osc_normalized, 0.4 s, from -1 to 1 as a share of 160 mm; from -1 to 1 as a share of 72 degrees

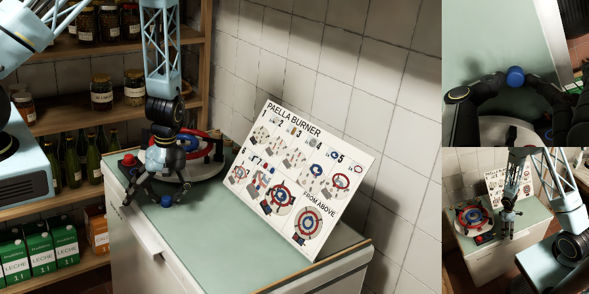R 512 62 889, 0 0 -100, -86 51 0, 28, tips 0 -27 176, 30 110 168, 0 25 178, -30 110 168. Base. Camera 20 -906 1623, 51 73 -46, 83 -55 5

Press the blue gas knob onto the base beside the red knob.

[-0.003, 0.009, 0.099, 0.000, 0.000, 0.000, 0.82, 0.000, 0.000, 0.000, 0.000, -0.042, 0.026, 0.000, 0.000, 0.000, 0.000, -0.041, 0.025, 0.000, 0.000, 0.000]
